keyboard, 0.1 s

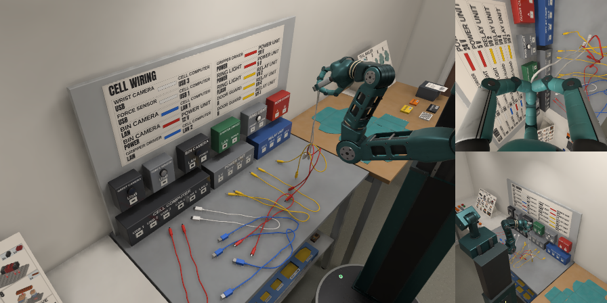R 324 509 1038, -51 71 49, 1 58 -82, 0, tips 0 -7 138, 8 5 138, -7 4 137. Base. Camera 976, 1 61 79, 100 -1 0

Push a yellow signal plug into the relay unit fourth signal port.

> z5
